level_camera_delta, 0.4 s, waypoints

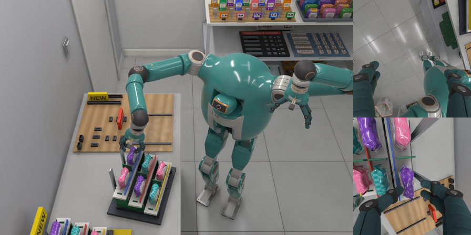R -230 1299 1029, -28 96 7, -93 -29 22, 33, tips 0 -26 145, 12 25 147, -12 24 146. L 432 1021 963, 0 100 0, -86 0 51, 126, tips 0 75 145, 12 -74 147, -12 -74 147. Base. Camera 1543, -1 73 69, 100 1 0

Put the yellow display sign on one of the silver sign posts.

R474469557499515497495t500503500i500498500m500498500 L500500500 B500500500
